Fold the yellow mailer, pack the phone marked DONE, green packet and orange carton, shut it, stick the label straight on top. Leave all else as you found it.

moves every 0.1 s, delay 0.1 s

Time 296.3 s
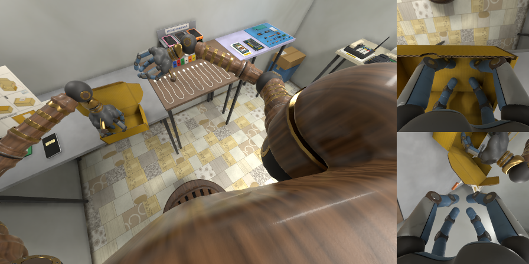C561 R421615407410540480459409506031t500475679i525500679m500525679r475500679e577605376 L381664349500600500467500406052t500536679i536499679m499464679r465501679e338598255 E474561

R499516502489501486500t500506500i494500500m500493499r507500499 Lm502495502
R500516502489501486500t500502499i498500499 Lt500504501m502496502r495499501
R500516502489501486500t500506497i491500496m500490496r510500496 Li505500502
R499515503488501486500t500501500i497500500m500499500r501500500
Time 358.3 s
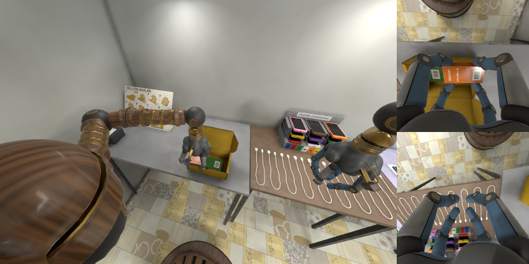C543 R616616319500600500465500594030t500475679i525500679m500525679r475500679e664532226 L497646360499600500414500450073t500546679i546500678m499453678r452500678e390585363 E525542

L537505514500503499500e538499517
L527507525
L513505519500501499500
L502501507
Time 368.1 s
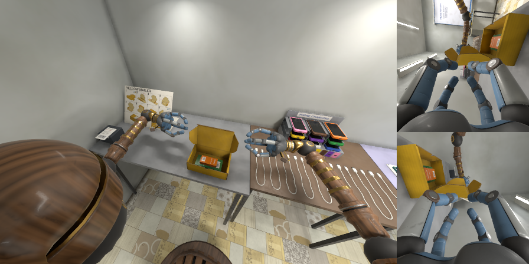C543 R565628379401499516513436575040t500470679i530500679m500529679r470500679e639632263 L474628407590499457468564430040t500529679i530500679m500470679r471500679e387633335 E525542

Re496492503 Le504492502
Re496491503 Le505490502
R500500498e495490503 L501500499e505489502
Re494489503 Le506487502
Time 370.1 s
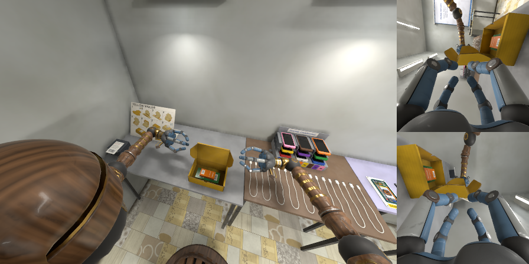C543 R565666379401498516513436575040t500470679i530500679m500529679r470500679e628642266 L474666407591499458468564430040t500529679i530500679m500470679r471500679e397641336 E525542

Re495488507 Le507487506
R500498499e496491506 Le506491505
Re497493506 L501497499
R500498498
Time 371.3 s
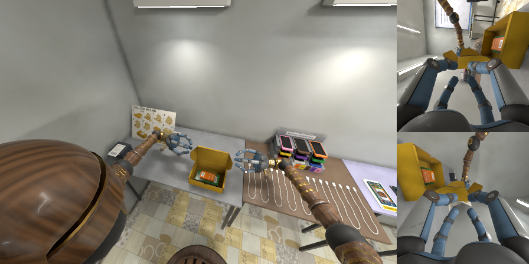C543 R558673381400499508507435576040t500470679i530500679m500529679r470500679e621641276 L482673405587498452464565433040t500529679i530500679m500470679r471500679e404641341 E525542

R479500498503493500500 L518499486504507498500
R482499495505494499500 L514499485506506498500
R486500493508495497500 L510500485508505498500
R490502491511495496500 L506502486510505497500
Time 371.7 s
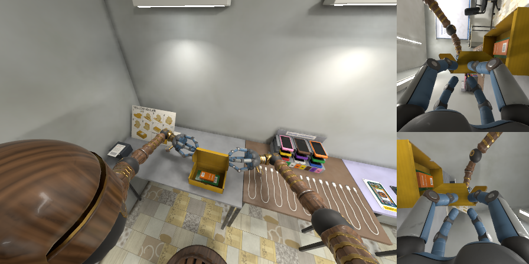C543 R548674381400499497498432573040t500470679i530500679m500529679r470500679e614638285 L490673399581499442458569440040t500529679i530500679m500470679r471500679e410641343 E525542

R493503489513495496500e501496503 L502504486512505496500t500501500
R494504489513496495500e504497500 L500505486514504496500e496499499
R495505488514496495500e504499498 L499505487515504496500
R496506488514496495500e503500497 L498505488515504497500i498501499
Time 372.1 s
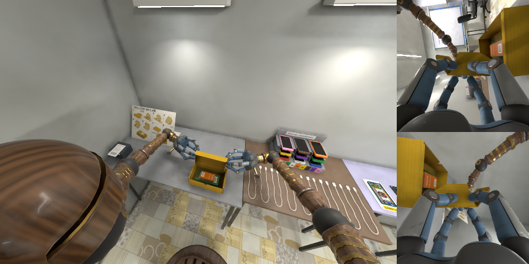C543 R544676377401507490488420559040t500470679i532501680m500529679r470500679e616637285 L491676393577506436459580457040t500530679i532499679m500470679r471500679e408642341 E525542

R496507489514496494500i496499498e504500497 L498506488515504497500i496502499
R496507490514496493500e505499496 L499507489515504497500i494502498
R497508491514497493500i492497497e505500495 L500507490515504498500i493503498
R497508491514497494500i492497497e505500494 L499507490515503498500i492503497
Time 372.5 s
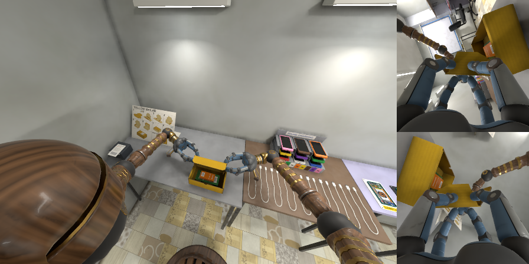C543 R543679373403518486478410539040t500470679i535502680m500529679r470500679e619638282 L490679389573517434461590479041t500530679i535498681m500470679r471500679e405643339 E525542

R497508490514498494500i491497497 L499508490516502497500i492503497
R497509490514498494500i490497496 L499509491516501497500i491502497r500501500
R497510492515499494500i489497496 L499509491515501497500i494500498
R498510493515500494500i488497495r501498500 L499509492515501496500i495499498r500501500
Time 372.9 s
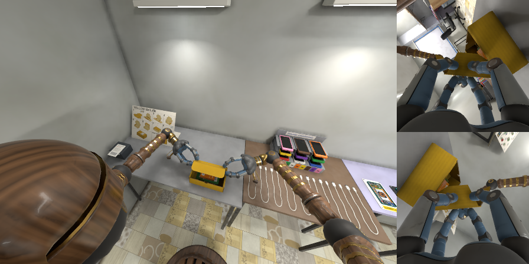C543 R541683369405529487469406517040t500470679i534501680m500529679r470501679e622640277 L489683385572529437465593503041t500530679i529502679m500470679r470499679e401646333 E525542

R498510493514499494500i488498495 L499509493515501497500i497497499
R498509494512498493500i488499495e506500493 L499508494514501498500
R499508495510497491500i487499495r503497500e508494499 L499506495514503500500i498496499r500502500
R499506496509495489500r504496499 L500505495514505503500
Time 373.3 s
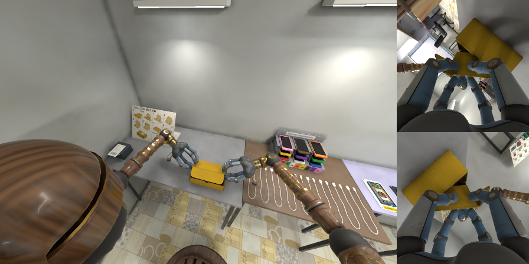C543 R541688367408540493461408496040t500470679i533499680m500529679r468502679e624642270 L488688383572539443469592525041t500530679i527502678m500470679r470499679e398650326 E525542

R499505496508494488500i486499495 L500504496513506506500i499496500
R499504495507494487500i493501497r504495499 L500503496513506507500e492491505
R500503496506494485500i497503499r504494499 L500502496514506508500i500498500
R499503495506494484500i499503500r504494499 L499502495514506509500i501500500r500501500
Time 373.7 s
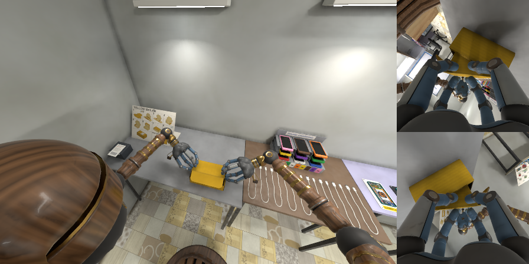C543 R540691365418556492446418480040t500470679i522497676m500529679r469502679e628638271 L488691381564556447466582546041t500530679i527499678m500470679r470500679e395648326 E525542

R499503495506494484500i502503501 L499502495514506510500i502501501
R499503495506494483500i506502502r504495498e508477516 L499501496515505510500i503502501r500499500
R499503495506495482500i507500503e507475518 L500502495515505511500
R499503496505495482500i507500502e504477518 L500502495515505511500
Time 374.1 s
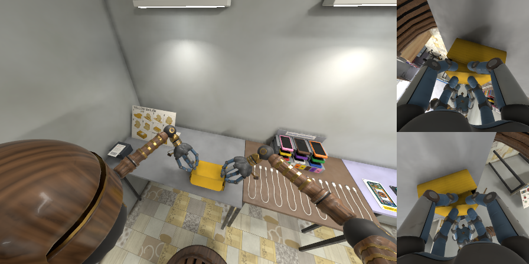C543 R540693364435575491431436467039t500471679i523500676m500530679r470499679e632629276 L487693380550575456460564566040t500529679i528499679m500470679r470501679e391645326 E525542

R499503496505496483500e501478519 L501502495515504511500
R498502496504497485500i502500501 L501502496512503510500
R500497498497499495500r502498499 L501497499500502505500
R502493502490501506500 L502491503488499501500
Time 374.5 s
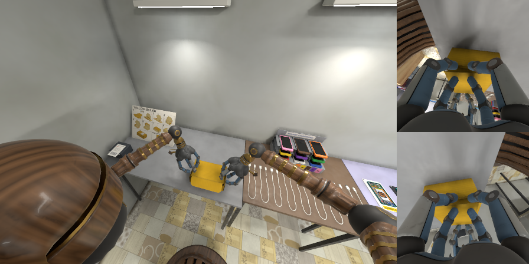C543 R541695363456590495419458458040t500470679i529500678m500530679r472498678e634620283 L486695379533590471456542580040t500530679i530500679m500470679r470500679e388641327 E525542

R503490506486502511500r500501500 L502489506483498499500
R503489506485502511500 L502489506482498499500e515489525
R503488506486502511500r498501501 L502488506482497500500e513483528
R503487506486503510500r498501501 L502487507482497500500e513479529
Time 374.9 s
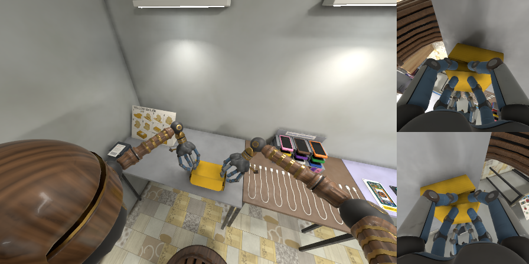C543 R541691364446582480424442469040t500470679i530500679m500530679r473498677e629621287 L487691381534581453455558567040t500530679i530500679m500470679r470500679e393638336 E525542

R503486507485503510500r497502501 L503486507482497500500e516478530
R503486508485503510500 L503486508483497501500e517476530
R504487509485503509500r498502501 L503486509483498501500e520477529
R504487509486502508500 L504486509484498501500e522477528
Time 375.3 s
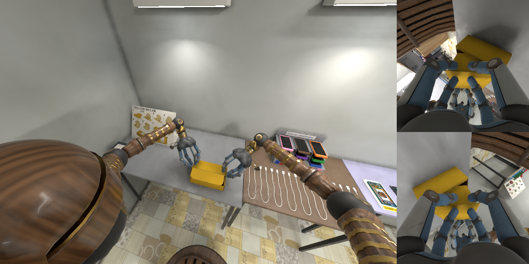C543 R542684368433566466434426488040t500470679i530500679m500530679r471499678e622621294 L488685384536566434452574547040t500530679i530500679m500470679r470500679e398628348 E525542

R502491505491501505500 L503491505490498501500e515485518
hold
L500498497
hold
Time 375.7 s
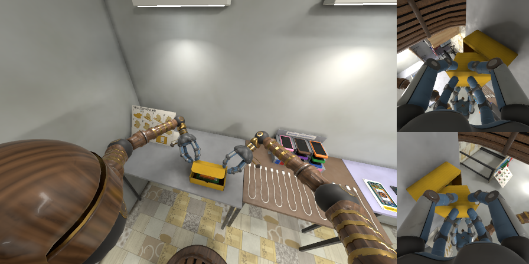C543 R542681370428555458439420500040t500470679i530500679m500530679r470500679e616620298 L489681386537555425450580533040t500530679i530500679m500470679r470500679e403622354 E525542

hold
Rr501499500
hold
hold
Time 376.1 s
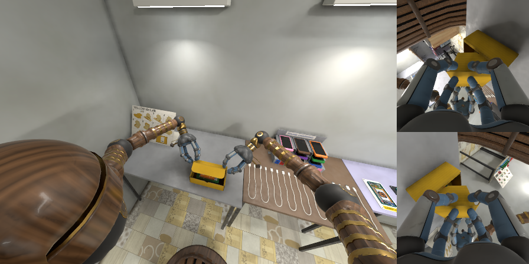C543 R543680370428555458439421500040t500470679i530500679m500530679r470501679e616620299 L489680387538555425450580533040t500530679i530500679m500470679r470500679e403622355 E525542

L500499498
hold
Rr500499499
hold
L501492499500499502500t500506500i505500500m500495500r495500500
L503479499500498504500t500511500i511500500m500489500r489500500
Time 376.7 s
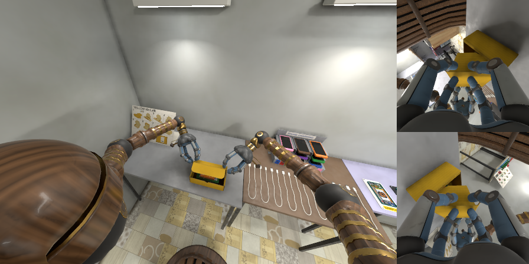C543 R543681370428555459439421500040t500470679i530500679m500530679r470500679e616620299 L489681386538555425450580533040t500530679i530500679m500470679r470500679e403622355 E525542

L506477500500496508500t500516500i516500500m500484500r484500500
L510489501500493513500t500517500i519500500m500481500r481500500
Rr500500501 L512499503501491515500t500518500i519500500m500481500r481500500e508486512
L513502503501491516500t500518500i519500500m500481500r481500500
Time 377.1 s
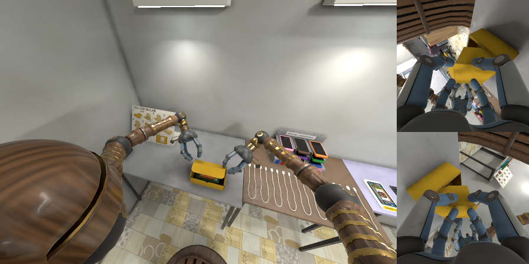C543 R543681370428555459439421500040t500470679i530500679m500530679r470500678e616620299 L491674387535560428438573530070t500546679i544500679m500456679r456500679e402618357 E525542

L512502503500491516500t500518500i519500500m500481500r481500500
L512502502500491516500t500518500i519500500m500481500r481500500
L512502502501491516500t500518500i519500500m500481500r481500500
L512502502501491516500t500518500i519500500m500481500r481500500e516486513
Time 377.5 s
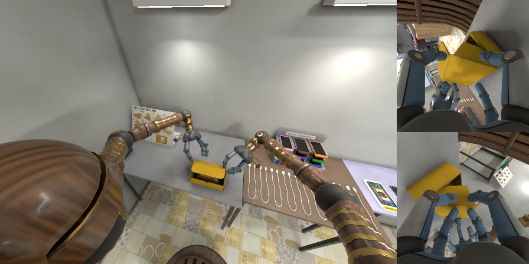C543 R543681370428555459439421500040t500470679i530500679m500530679r470500679e616620299 L496676389529568432418554519115t500568679i567500679m500433679r433500679e405612361 E525542

L512502502501491516500t500516500i518500500m500483500r482500500
L512502503501491516500
L513502502501492516500
L513502503501492516500
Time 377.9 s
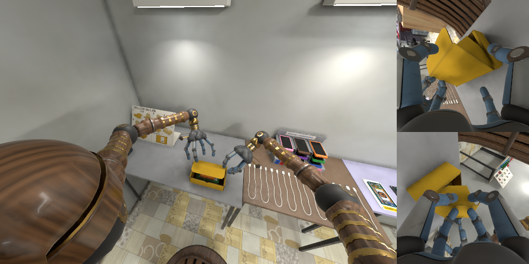C543 R543681370428555459439421500040t500470679i530500679m500530679r470500679e616620299 L501678391520574436405532507156t500588679i588500679m500413679r412500679e411607366 E525542

L513502503501491516500
L512502503501491516500e528488512
Rr499500500 L512502503501491516500e530487512
L512502502501491516500
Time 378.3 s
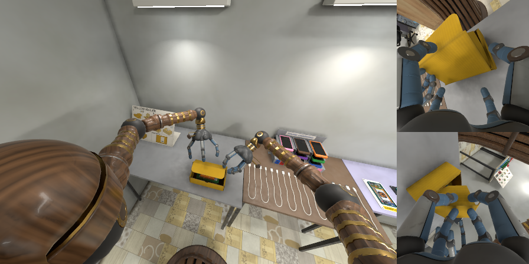C543 R542681370428555459439421500040t500470679i530500679m500530679r470500679e616620299 L506679393509578438400507494159t500589679i590500679m500411679r410500679e421602371 E525542

L512503502501492516500
L513503503501492516500
L513502503501491516500
L513503502501491516500
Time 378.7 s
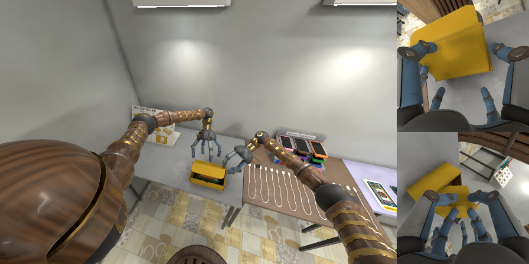C543 R542681370428555459439421500040t500470679i530500679m500530679r470500679e616620299 L511681396497579439404482480159t500589679i590500679m500411679r410500679e433598375 E525542

L511504501501492515500
Rr501500500 L510504499501493514500e536498501
L507505496501495511500e529499500
L502508491501497506500e516503500
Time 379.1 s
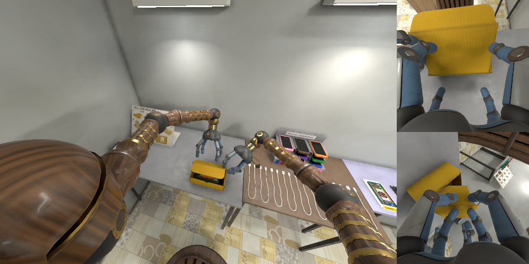C543 R542681370428555458439421500040t500470679i530500679m500530679r470500679e616620299 L515683397487578438414460468159t500589679i590500679m500411679r410500679e447596376 E525542

L499509488500498503500e506507498
L497509486
L496509486
L496509487
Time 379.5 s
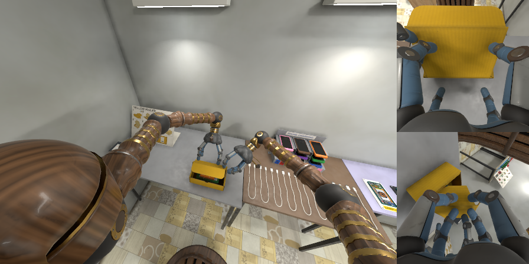C543 R542681370428555459439421500040t500470679i530500679m500530679r470500679e616620299 L515687392484577438418454465159t500589679i590500679m500411679r410500679e448598376 E525542

L497508489499500500500
L498507489
L499505491
hold
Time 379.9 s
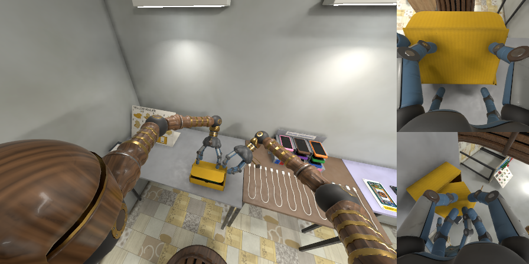C543 R542681370428555458439421500040t500470679i530500679m500530679r471500679e616620299 L514691388484576437418454466159t500589679i590500679m500411679r410500679e445601375 E525542

hold
L500499498
Li500500499
hold
L499499498
L499498498
hold
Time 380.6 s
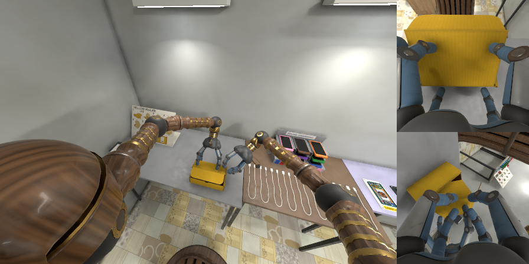C543 R542681370428555458439421500040t500470679i530500679m500530679r471500679e616620299 L514691387483576437418454466159t500589679i590500678m500411679r410500679e445601375 E525542

Li500500501
L500499498
hold
R500497498500501500500t500503500i497500500m500498500r503500500
R499486497499504500500t500506500i495500500m500495500r505500500
